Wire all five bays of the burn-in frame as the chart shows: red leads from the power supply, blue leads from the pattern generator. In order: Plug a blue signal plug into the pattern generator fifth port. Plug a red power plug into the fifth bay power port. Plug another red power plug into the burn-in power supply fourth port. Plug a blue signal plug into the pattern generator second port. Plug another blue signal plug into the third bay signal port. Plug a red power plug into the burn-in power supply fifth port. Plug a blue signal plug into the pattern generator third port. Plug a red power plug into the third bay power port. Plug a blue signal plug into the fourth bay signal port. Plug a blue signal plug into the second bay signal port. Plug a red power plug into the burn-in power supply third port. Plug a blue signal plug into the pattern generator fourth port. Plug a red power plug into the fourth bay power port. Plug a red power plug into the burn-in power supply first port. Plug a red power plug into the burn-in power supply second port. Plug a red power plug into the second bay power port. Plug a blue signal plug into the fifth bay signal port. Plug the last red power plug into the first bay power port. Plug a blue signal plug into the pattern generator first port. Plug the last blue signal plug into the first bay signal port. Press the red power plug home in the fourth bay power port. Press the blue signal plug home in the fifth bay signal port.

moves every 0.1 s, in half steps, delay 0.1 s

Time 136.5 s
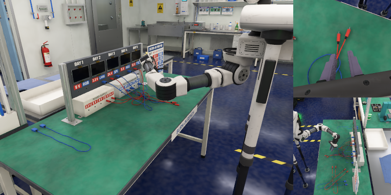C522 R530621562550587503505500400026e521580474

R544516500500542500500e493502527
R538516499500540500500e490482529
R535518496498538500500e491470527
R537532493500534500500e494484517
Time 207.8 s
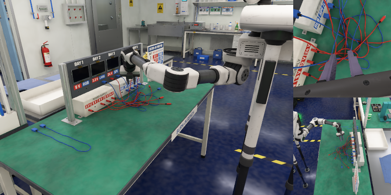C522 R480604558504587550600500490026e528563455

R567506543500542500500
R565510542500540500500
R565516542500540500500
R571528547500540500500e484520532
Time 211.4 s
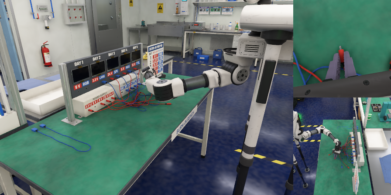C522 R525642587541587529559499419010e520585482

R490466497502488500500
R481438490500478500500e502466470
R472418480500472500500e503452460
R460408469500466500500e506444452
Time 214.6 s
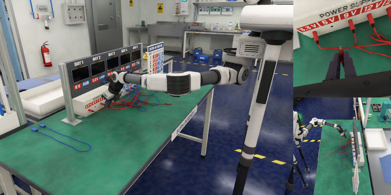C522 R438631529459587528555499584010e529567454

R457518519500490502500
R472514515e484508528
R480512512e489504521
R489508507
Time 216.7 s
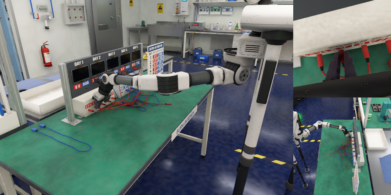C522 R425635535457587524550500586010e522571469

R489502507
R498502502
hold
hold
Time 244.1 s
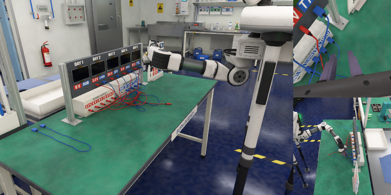C522 R503604619489586549598500521026e517556499

R522518452498540500500e498530453
R520518452500540500500e498538455
R520520452500542500500e499538462
R520518454500542500500e502532464
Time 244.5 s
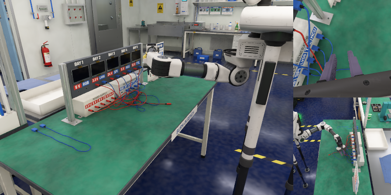C522 R508608610503586550600500494026e517562490

R522520452498540500500
R520518452498540500500
R522514452500540500500
R520518450500542500500
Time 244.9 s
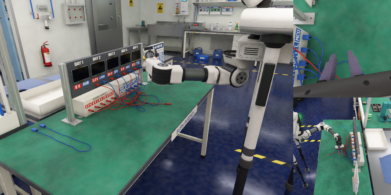C522 R512611601517587547594500466026e518569484

R520520450500542500500e505526472
R520520450498542500500e504520480
R522518450498540500500e504514482
R522520450498540500500e506520481
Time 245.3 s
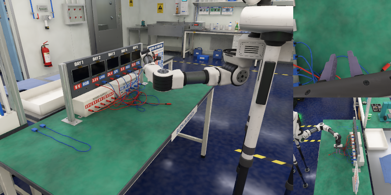C522 R517615591530587540580500440026e519574479

R518518450500540500500e506520481
R519516448500542502500e506516481
R521522448500542500500e504514486
R520516450500542500500e503508488
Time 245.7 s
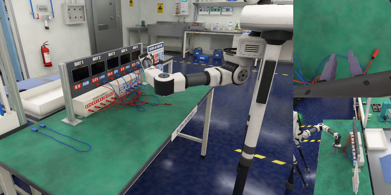C522 R521618580540587530560500420026e520577475

R519518448498540500500e503510490
R519516448498540502500
R520520452498540500500
R517518458500540500500
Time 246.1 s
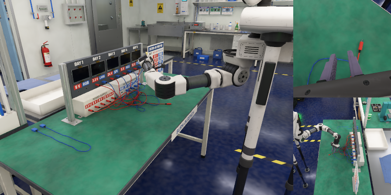C522 R524622570546587518536500407026e521579473

R517522464500538500500
R522532469500534500500e502510498
R530544473498530500500e502512500
R528546483498524500500
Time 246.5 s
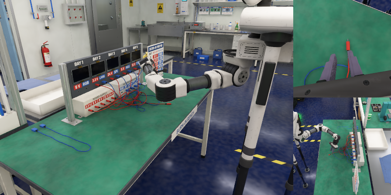C522 R528626564550586507514500401026e521582473

R521538493500518502500
R512520498500510500500
R504508499500504500500
R500500500
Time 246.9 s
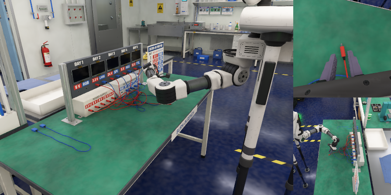C522 R532633561550586500500500400026e522585473

hold
hold
hold
R508512501
R514524500500502500500
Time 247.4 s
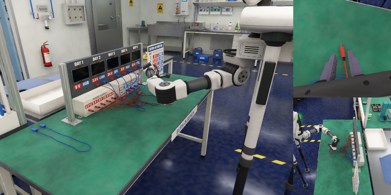C522 R533634562550587500500500400026e522585473

R514532500
R508530499
R506526501e502508498
R504522500
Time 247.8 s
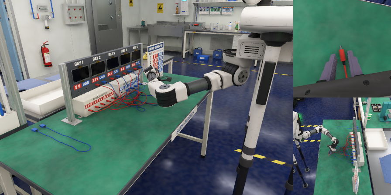C522 R535639561550586499499500400026e522588473

hold
R500506500
hold
R500500500500500500474
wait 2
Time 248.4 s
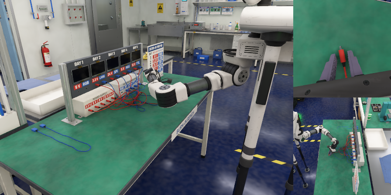C522 R535641562550586500499500400026e522589473

hold
hold
hold
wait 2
R496484500500494500500
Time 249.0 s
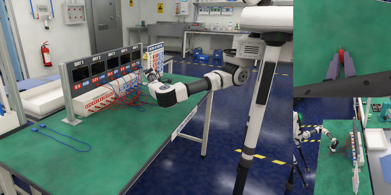C522 R535641562550586500499500400010e522589473

R490466501500488500500
R478446497500476500500
R468438494500468500500e506470468
R463448491500462500500e509472463
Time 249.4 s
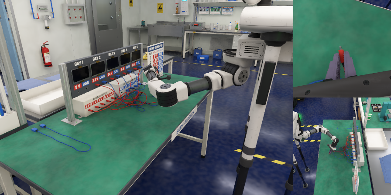C522 R531632561550587507514500401010e523585469

R465466490500460500500e513484459
R463484487500458498500e518496456
R460488483500458500500
R456490480500460500500
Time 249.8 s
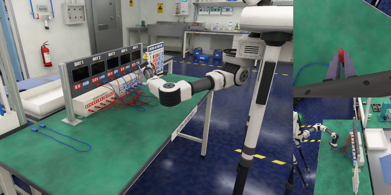C522 R524627559546587520541500409010e526583462

R456490480500460500500
R454490480500460500500
R454490480500458500500e521492460
R454488480500458500500e521490462
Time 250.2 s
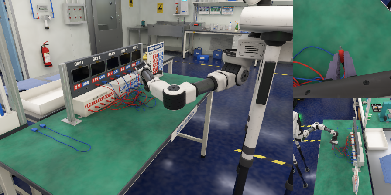C522 R515625555538587532565500424010e530582454

R454488480500460500500e521490464
R454490480500460500500e518492472
R454490478500460500500e520490468
R454490478500458500500
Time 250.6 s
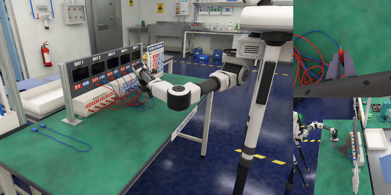C522 R506623551528587541584499445010e533580448

R454490478500458500500
R454490478500460500500
R454490478500460500500
R452488478500460502500e515484480
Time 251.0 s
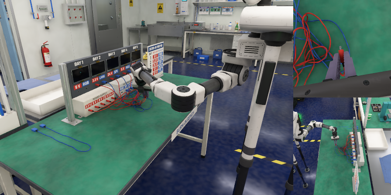C522 R497621546515587548596499471010e537579443

R452488478500460502500e515482480
R453490476500458500500e514484482
R455490476502458500500e512484485
R453490476502460500500
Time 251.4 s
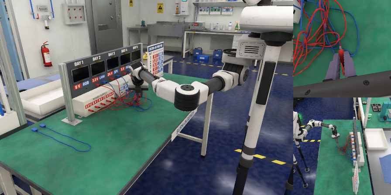C522 R487619542501587550600500499010e540576440

R455490476500460500500
R453488476500460500500
R455490474500458500500
R453490474500458500500e503476492
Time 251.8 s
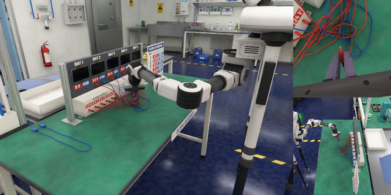C522 R478617537487587548596500527010e541573438

R455490474500460500500e502474496
R453488476500460500500e500474500
R455488474500460500500e502476498
R453488474500460500500
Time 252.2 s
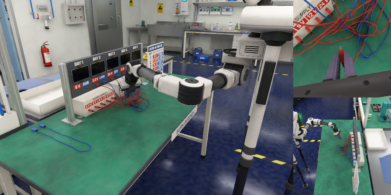C522 R469615532474587543585500553010e541568438

R449486471500460500500
R447486473500458500500
R445486471500458502500
R445486471500460502500
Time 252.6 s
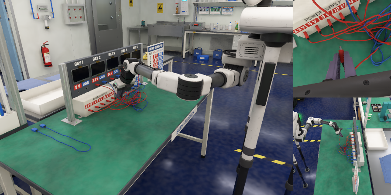C522 R458613526463587533566500575010e540564439

R445486471500460500500e488474517
R447486471500460500500e485472520
R451486474500462500500e485478520
R462490479500470500500e485486520
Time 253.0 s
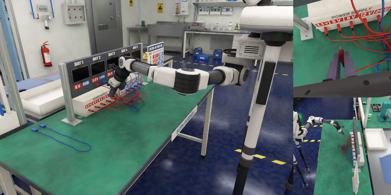C522 R448610521455587522544500590010e537560443

R474492485500480500500
R487496492500490500500
hold
hold
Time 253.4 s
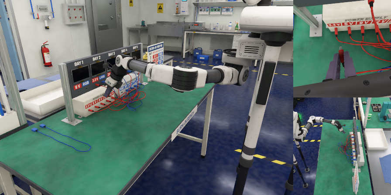C522 R444609519453587518535500594010e536558445

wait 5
R487496490500504500500
R470490482500510500500
R449484469500516500500
R436480466500520502500
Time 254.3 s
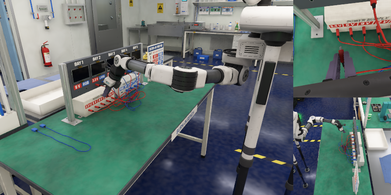C522 R441608516454587520539500592010e535560446

R435480472500518502500e478508528
R444486483500512502500e478498531
R455490492500508502500e478500531
R462492497
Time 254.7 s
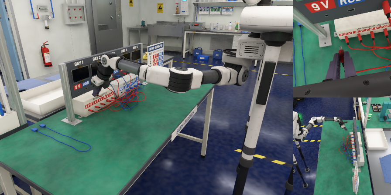C522 R429604512456587525549500587010e531561452

R478496501500502500500
hold
hold
hold
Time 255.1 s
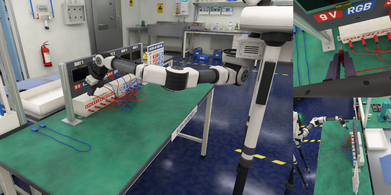C522 R425604512457587525550500586010e529562454

hold
hold
hold
hold
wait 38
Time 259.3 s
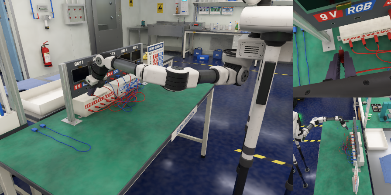C522 R425604511457587525550500587010e529562454

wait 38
R484496496
R470494494
R458494497
R456496500
R463498509
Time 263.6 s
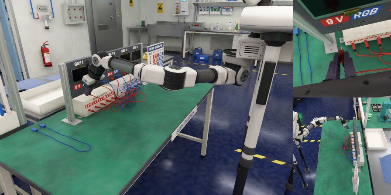C522 R419603511457587525550500586010e525562461

R474502517
R483504522
R487504521
R492502513
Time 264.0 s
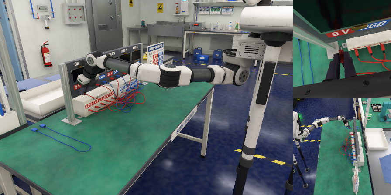C522 R414603514457587525550500586010e523563468

hold
hold
hold
hold
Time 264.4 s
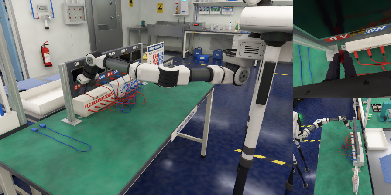C522 R413603515457587525550500586010e522563469

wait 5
R501500504498502500500
R501500508498504500500
R497500512
R491502509
R487502506
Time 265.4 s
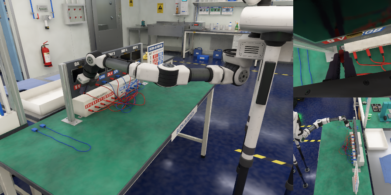C522 R412604517457587525552501586010e521563471

R487500506
R487500508
R487500510
R482500512
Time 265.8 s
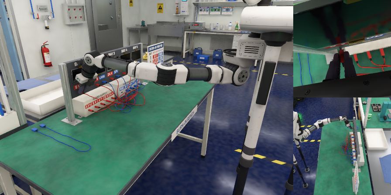C522 R410604518458587525552500586010e520563475

R482502512500500502500
R480502512
R482502512
hold
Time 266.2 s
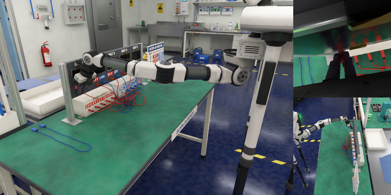C522 R409603518459588524552501586010e519563479

hold
R493502505
R498502502e507494477
R500502502e507496479
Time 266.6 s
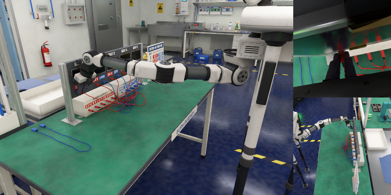C522 R409603518458588524552501586010e519562478

hold
R500500502
hold
hold
R500500502500500500516
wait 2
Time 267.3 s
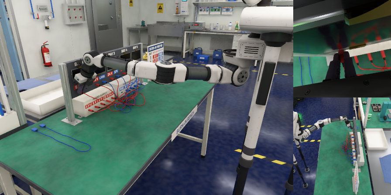C522 R409604518457587524551501586010e520562477

hold
hold
hold
hold
hold
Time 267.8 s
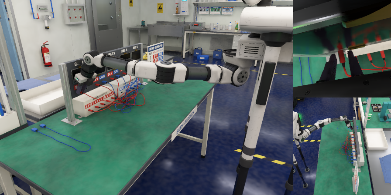C522 R409604519457587524552501586026e520562477

R511488495500500500508
R524472489502500500500
R549456480
R573456477502500500500
R597474484e554478390
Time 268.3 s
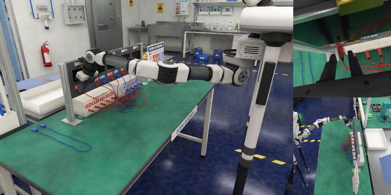C522 R414599517457587525551501586026e522560470

R612498494e560484395
R620516509e558492408
R621520519e554494426
R617520531e548492441
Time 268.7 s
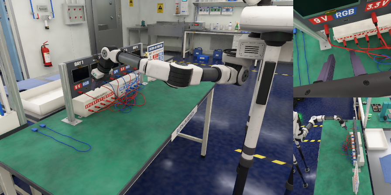C522 R438597516456586525551501586034e536556445

R617522535e540492455
R612524538e533492466
R606524536500500498500e528492473
R585520529e521496480
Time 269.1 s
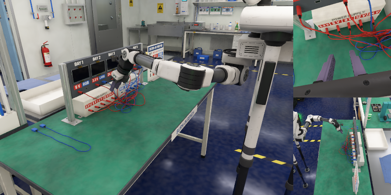C522 R458601521456586525551501586034e542555439

R558512519e514496488
R529506512
hold
hold
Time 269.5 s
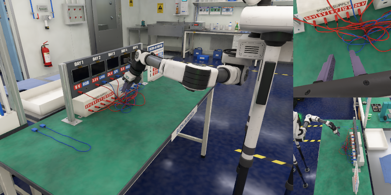C522 R470603526457586525551500586034e545554436

hold
hold
B500502500
B501506499
B502511499
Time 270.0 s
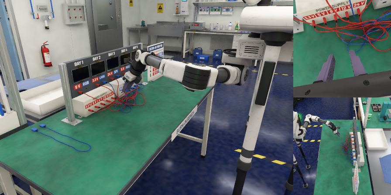C522 R470603526457587525551500586034e545554435

R498502498 B503516498
B504520498
B505524497
B505528497
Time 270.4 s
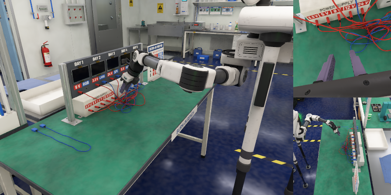C522 R466604521457587526551500586034e540554430

B505532497
B506536496
B507539496
B508541495
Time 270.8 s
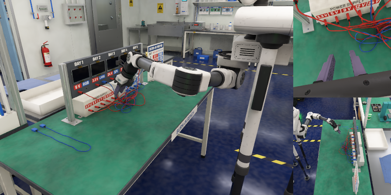C522 R459604513457587526552500585034e531554420

B508543495
B508545495
B508546495
B509547495
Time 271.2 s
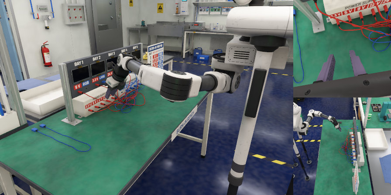C522 R449604501458587527553500585034e519554407

B509548495
B509548495
B509547495
B508546495
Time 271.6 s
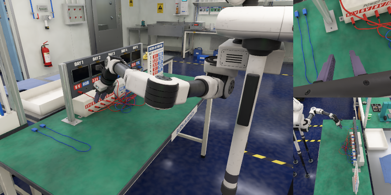C522 R437604489458587527555500584034e507554394

B508545495
B508543495
B508541495
B507538496
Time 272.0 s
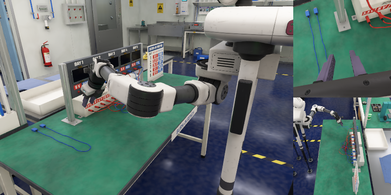C522 R427604477459587528556500583034e495554382

B506535496
B505532497
B505528497
B504524498
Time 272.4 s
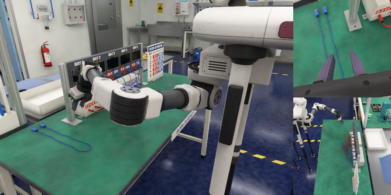C522 R418604469459587528557500582034e486554373

B504519498
B503515498
B502510499
B501506499
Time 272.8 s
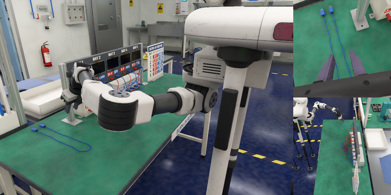C522 R414604464459587529557500582034e482554369

hold
hold
hold
hold
